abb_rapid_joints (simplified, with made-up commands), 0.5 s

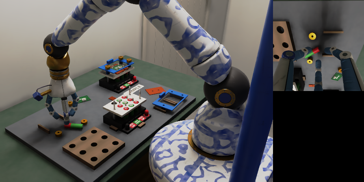R joints -20 39 -4 94 4 47 44, 539 144 65, -1 1 -100, 86 -50 -1, 41, tips 0 -30 147, 23 14 146, -24 14 147. Torso joints 516. Base. Camera -161 666 630, 53 -70 -48, -79 -61 2
MoveAbsJ [-19.7,39.4,-4.4,94.2,4.4,46.8,43.6], v10, fine, tool0;
g_MoveTo 40.9;
Set_thumb [0.0,-30.5,146.8];
Set_index [23.2,13.7,146.5];
Set_middle [-24.4,13.8,146.7];
Set_torso [516.0];
Set_base [0.0,0.0,0.0];

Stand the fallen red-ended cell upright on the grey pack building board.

MoveAbsJ [-19.6,41.1,-3.9,94.3,3.8,45.0,41.9], v40, fine, tool0;
g_MoveTo 36.9;
Set_thumb [0.0,-28.7,146.3];
Set_index [21.5,12.7,146.2];
Set_middle [-21.8,12.2,146.4];
Set_base [-0.1,0.0,0.0];
